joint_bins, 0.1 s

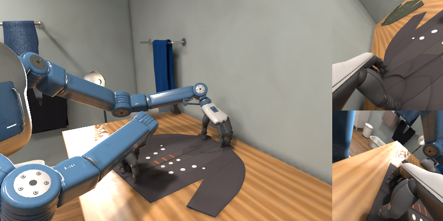R joints 61 -4 -82 82 93 -77 -64, 454 299 22, -1 0 -100, -81 58 1, 83, tips 21 8 176, 30 112 178, 6 114 178, -17 102 173, -38 122 156. L joints 33 50 -4 59 75 -77 -58, 750 704 25, 2 -1 -100, -81 58 -2, 113, tips 22 7 176, 30 -124 178, 6 -131 177, -17 -116 172, -39 -124 155. Torso joints 348. Camera 932 -525 572, -32 90 -29, 94 32 -5

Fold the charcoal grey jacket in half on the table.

128 128 128 128 128 128 128 126 128 128 128 128 127 128 128 128 128 128 127 128 128 128 128 128 128 128 128 128 128 128 180 128 128 128 128 129 128 128 129 128 128 129 128 128 129 128 128
